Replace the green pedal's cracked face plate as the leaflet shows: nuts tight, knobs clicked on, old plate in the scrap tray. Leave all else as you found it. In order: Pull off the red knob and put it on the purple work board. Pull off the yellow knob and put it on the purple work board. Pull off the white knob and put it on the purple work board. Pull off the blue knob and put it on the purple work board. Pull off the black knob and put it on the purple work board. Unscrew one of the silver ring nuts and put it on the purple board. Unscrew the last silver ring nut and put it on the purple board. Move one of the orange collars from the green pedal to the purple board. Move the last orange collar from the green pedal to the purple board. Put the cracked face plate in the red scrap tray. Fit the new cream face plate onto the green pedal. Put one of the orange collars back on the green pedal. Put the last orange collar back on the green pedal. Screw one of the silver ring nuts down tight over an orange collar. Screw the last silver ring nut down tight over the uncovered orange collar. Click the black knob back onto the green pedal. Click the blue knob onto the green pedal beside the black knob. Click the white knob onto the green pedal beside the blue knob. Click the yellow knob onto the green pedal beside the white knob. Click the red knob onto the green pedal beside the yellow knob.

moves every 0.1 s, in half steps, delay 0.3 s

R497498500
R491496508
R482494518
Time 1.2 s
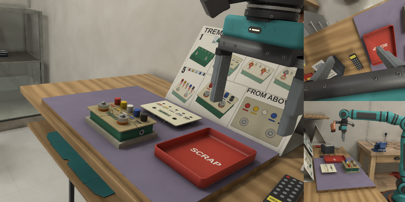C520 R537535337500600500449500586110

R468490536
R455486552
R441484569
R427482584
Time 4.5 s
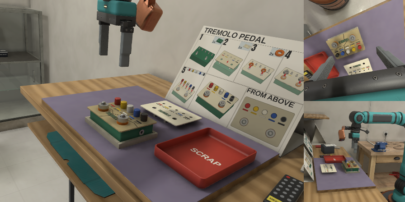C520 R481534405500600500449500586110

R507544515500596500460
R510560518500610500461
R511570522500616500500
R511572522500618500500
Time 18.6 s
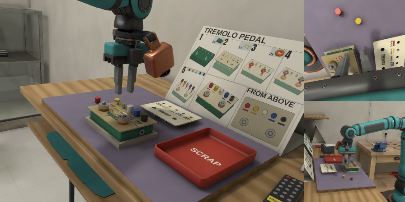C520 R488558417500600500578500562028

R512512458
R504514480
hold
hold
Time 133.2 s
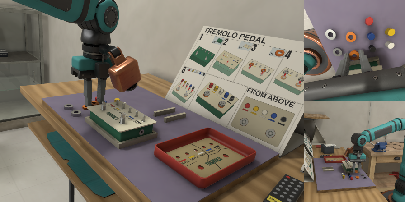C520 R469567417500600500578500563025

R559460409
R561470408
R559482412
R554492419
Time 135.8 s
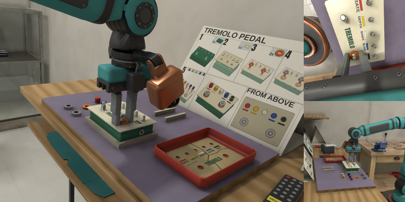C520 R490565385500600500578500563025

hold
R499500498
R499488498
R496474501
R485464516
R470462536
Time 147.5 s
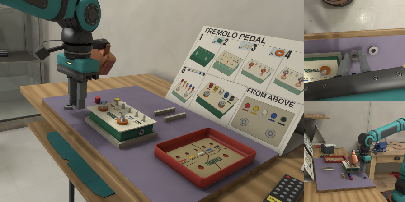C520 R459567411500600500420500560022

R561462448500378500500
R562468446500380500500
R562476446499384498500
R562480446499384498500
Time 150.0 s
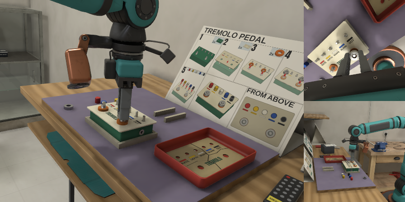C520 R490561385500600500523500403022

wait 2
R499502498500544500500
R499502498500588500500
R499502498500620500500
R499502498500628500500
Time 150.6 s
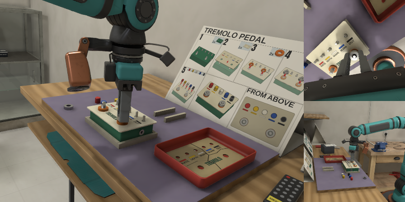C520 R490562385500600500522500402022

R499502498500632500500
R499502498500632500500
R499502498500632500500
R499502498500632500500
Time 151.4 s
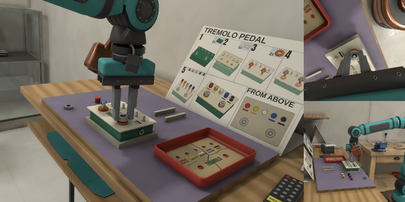C520 R490562385500600500405500469022

R499502498500632500500
R499502498500632500500
R499502498500634500500
R499502498500632500500
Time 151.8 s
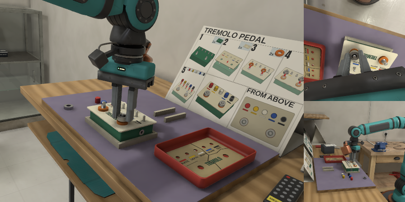C520 R490562385500600500411500546022

R499502498500632500500
R499502498500632500500
R499502498500634500500
R499502498500634500500
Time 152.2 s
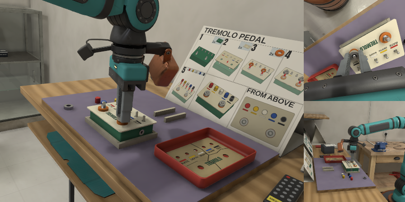C520 R490562385500600500471500596022

R499502498500632500500
R499502498500632500500
R499502498500632500500
R499502498498632501500
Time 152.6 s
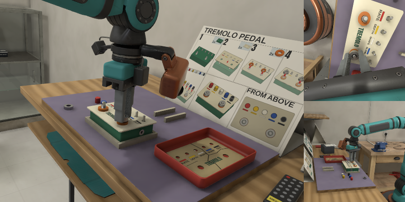C520 R490562385500600501548500588022

R499502498498632501500
R499502498500628500500
R499502498500600500500
R499502498500568500500
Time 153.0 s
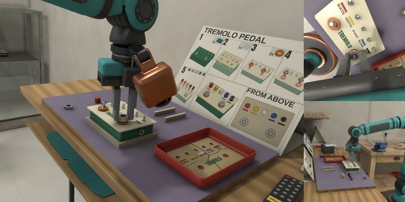C520 R490562385500600500596500527022

R499502498500536500500
hold
hold
hold
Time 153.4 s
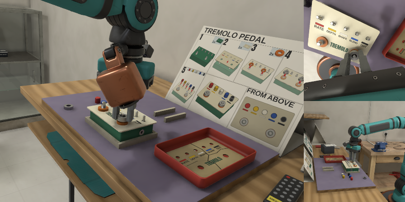C520 R490562385500600500596500472022

hold
R499502498500500500513
hold
hold
hold
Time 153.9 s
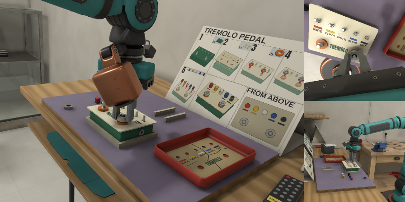C520 R490562385500600500595500468022

R499496498500476500500
R499496498500430500500
R499496498500390500500
R499498498500370500500
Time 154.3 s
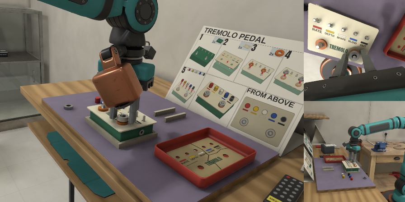C520 R490563385500600500595500469035

R499498498500364500500
R499498498500362500500
R499496498500360500500
R499496498502362499500
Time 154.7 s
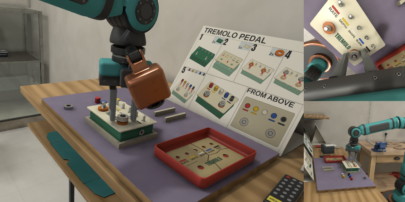C520 R490563385500600500595500531035

R499496498502362499500
R499496498502362499500
R499496498500362500500
R499498498500362500500
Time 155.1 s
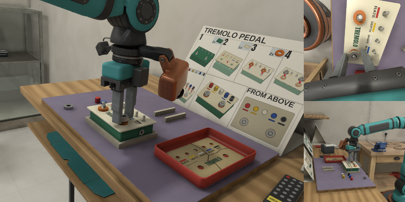C520 R490563385500600500541500591035

R499498498500362500500
R499498498500362500500
R499496498500362500500
R499496498501362502500
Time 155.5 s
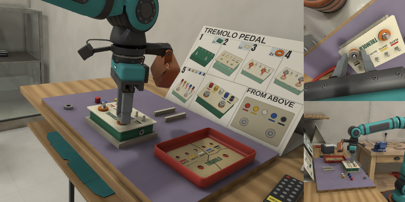C520 R490563385500600500460500591035

R499496498501360502500
R499498498501360502500
R499498498500362500500
R499498498500362500500
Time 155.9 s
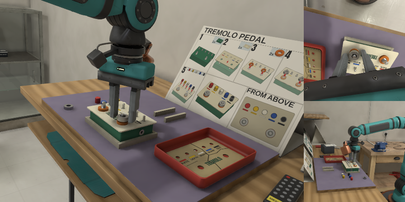C520 R490562385500600500405500531035

R499496498500362500500
R499496498500362500500
R499498498500380500500
R499498498500414500500
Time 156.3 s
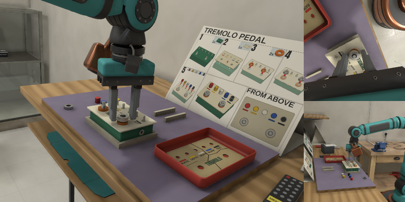C520 R490562385500600500413500450035

R499498498500450500500
hold
R499498498500492500500
hold
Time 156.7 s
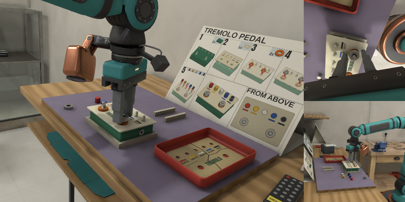C520 R490562385500600500462500407035

R499498498500500500465
hold
hold
hold
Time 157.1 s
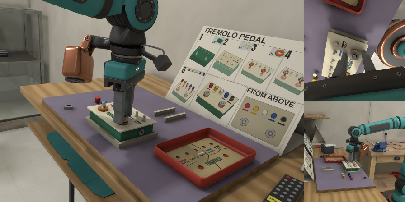C520 R490562385500600500468500405035

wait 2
R499498498500546500500
R499498498500592500500
R499498498500626500500
R499498498500636500500
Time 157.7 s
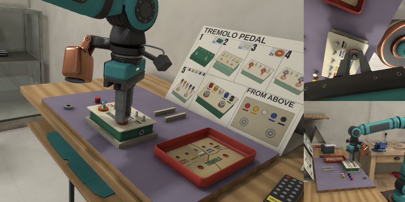C520 R490562385500600500467500406022

R499498498500638500500
R499498498500638500500
R499498498500638500500
R499498498500638500500
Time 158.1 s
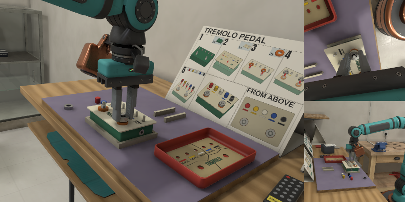C520 R490562385500600500412500452022

R499498498500640500500
R499498498500640500500
R499498498500638500500
R499498498500638500500
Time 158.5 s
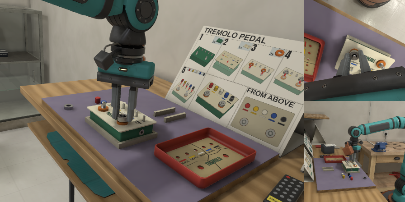C520 R490562385500600500405500532022

R499498498500638500500
R499498498500638500500
R499498498500638500500
R499498498500638500500
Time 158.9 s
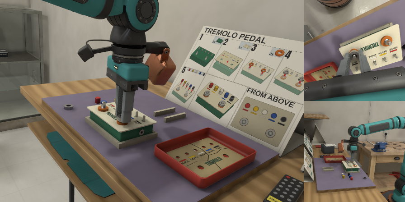C520 R490562385500600500461500592022

R499498498500638500500
R499498498500638500500
R499498498500640500500
R499498498500640500500
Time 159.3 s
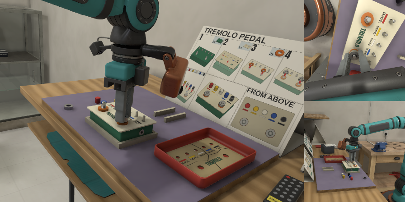C520 R490562385500600500542500591022

R499498498500638500500
R499498498500632500500
R499498498500604500500
R499498498500570500500
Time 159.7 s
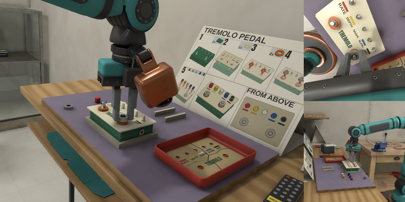C520 R490562385500600500596500529022

R499498498500536500500
hold
hold
hold
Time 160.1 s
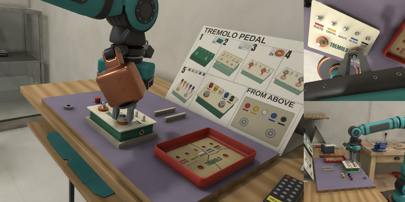C520 R490562385500600500596500471022

hold
R499498498500500500513
hold
hold
hold
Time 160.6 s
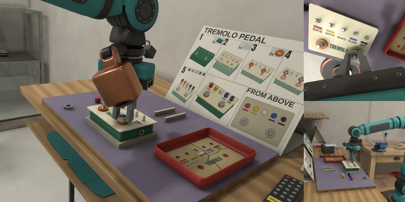C520 R490562385500600500595500468022

R499498498500474500500
R499496498500430500500
R499496498500390500500
R499498498500370500500
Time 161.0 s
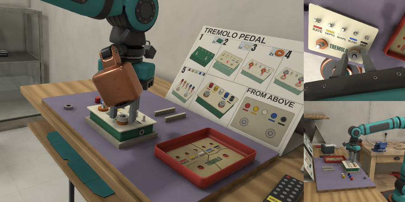C520 R490562385500600500595500468035

R499498498500364500500
R499498498500362500500
R497498500502360499500
R497498500502360499500
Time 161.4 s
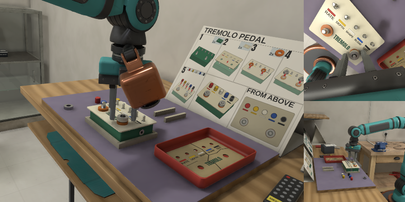C520 R490562385500600500598500521035

R499498498502362499500
R499496498502362499500
R499498498500362500500
R499498498500362500500
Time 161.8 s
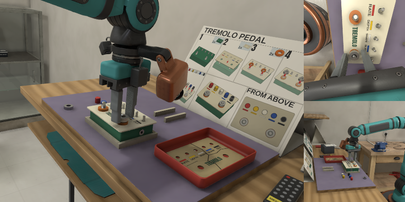C520 R490562385500600500550500587035

R499498498500362500500
R499498498502362499500
R499496498502362499500
R499498498500362500500
